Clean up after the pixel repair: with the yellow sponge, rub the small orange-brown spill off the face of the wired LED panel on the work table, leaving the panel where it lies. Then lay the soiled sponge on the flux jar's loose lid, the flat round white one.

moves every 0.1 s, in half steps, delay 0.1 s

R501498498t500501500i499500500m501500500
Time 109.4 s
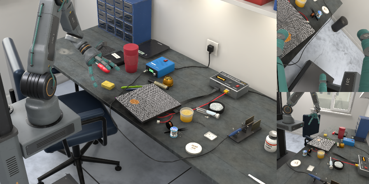C536 R463756641565554446443488419142t500418647i571541647m429541647e411654637

R499500502509506499500t500512500i490494500m510494500
R500502506522516497500
R501506515543532494500t500511499i491495499m509495499
R501508522562550493500t500507499i491495499m509495499
R501510528576564491500t500506500i490495500m510495500
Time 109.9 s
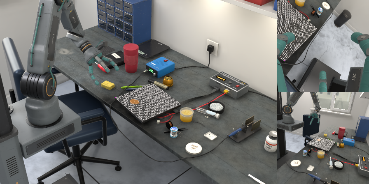C536 R462757642560561448434500425121t500431647i560534647m440534647e411653636

R499512532579572493500t500505500i490494500m510494500
R499512532579576493500t500505500i495497500m505497500
R499514532577580494500t500507500i497498500m503498500
R499514533575584493500t500499500i496497500m504497500
R500514534572586496500t500508501i484490499m516490499
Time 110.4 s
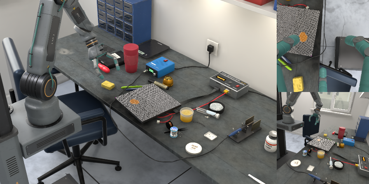C536 R461761649540583461409533476100t500441647i549529647m451529647e415649628

R500514534567588497500t500503500i499500500m501500500
R499516532565592498500t500508500i496498500m504498500
R499516533561594501500t500500499i508505500m492505500
R497516533559596502500t500499500
R499516533556596505500
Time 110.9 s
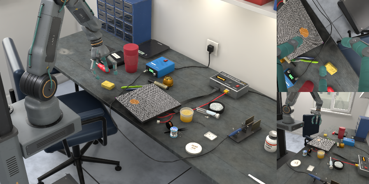C536 R460765656524596483418529549090t500446647i545526647m455526647e418647622

R499516533553598506500
R499518533552600508500
R497518533550600509500
R496518535547600511500
R496518535545600512500
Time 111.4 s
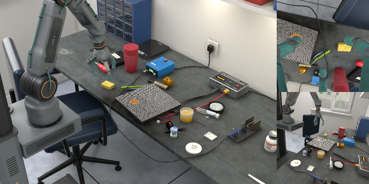C536 R459769664515599505469500595096t500444647i548528646m452528646e420647619

R496518535541600515500
R496518535541598515500
R496518535539596516500
R494520534539596516500
R493520536537594515500
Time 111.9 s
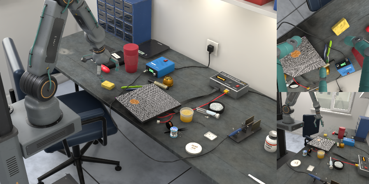C536 R458773672516596523537473589096t500444647i548528646m452528646e422648620

R493520536537594515500
R493518536534592517500
R493518538534590517500
R493518538535588515500
R493516538536586513500
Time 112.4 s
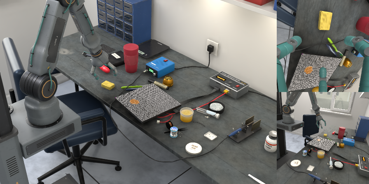C536 R457777680524591534584463540096t500444647i548528646m452528646e423650626

R493518538536584513500
R493518538536582511500
R494518534533574510500
R494514528529560508500
R496508518519542505500
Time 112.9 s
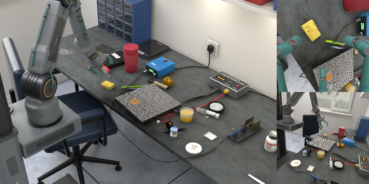C536 R456781687537585538593469480096t500444647i548528646m452528646e420655635

hold
hold
R500500500
R500500500502500501500
hold
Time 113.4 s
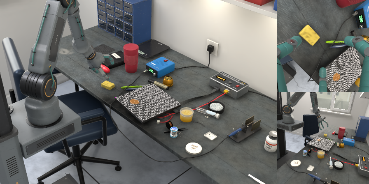C536 R456782689541583538589472465096t500444647i548528646m452528646e419656638

hold
hold
hold
hold
R501498498
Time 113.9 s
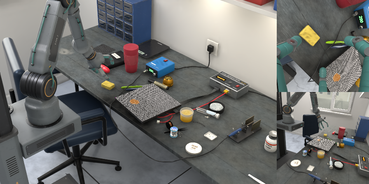C536 R456782689541583538589472465096t500444647i548528646m452528646e419657638

hold
R501496496
hold
hold
hold
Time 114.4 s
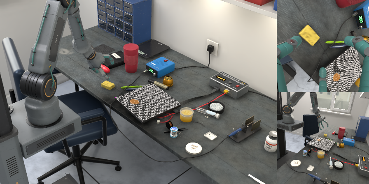C536 R456781689541583538589472465096t500444647i548528646m452528646e419656638

R502500501
R505512510500496500500
R507528522501490498500
R510548536501484498500
R515562548501480498500
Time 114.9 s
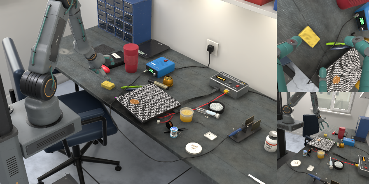C536 R457784691540583539590472468096t500444647i548528646m452528646e420658640

R516572549501478498500
R517576547502478501500
R516574538502484501500
R513566528
R508550518
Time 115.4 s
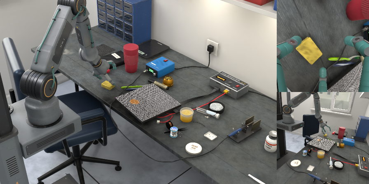C536 R460799701535583544594472480096t500444647i548528646m452528646e427670651

R507534509
R503520503
hold
hold
R501498498
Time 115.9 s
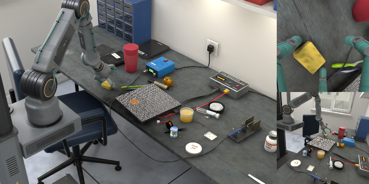C536 R461805703534582545594472481096t500444647i548528646m452528646e430677655

hold
hold
R499500497t500512500i489494500m511494500
R496502494
R495504492t500511500i489494500m511494500
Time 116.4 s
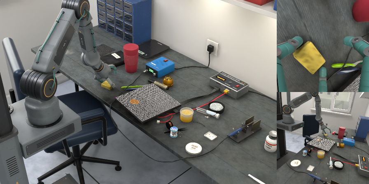C536 R461805702534582545594472481085t500450647i544526646m456526646e430677655

R495506492t500511500i490494500m510494500
R495506492t500512500i490494500m510494500
Rt500509500i494496500m507495500
R498502495t500504499i496498499m504497499
R499500496t500504499i496498499m504496499
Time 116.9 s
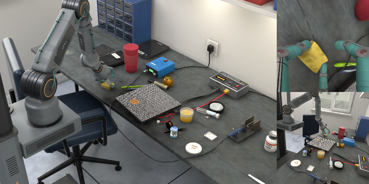C536 R460806701534582545594472481057t500464647i531518647m468520647e430678656

R500488494m504496499
R503472491
R514440479503500499500
R528416463503502499500t500503499i499499500m503497499
R546412442503506499500
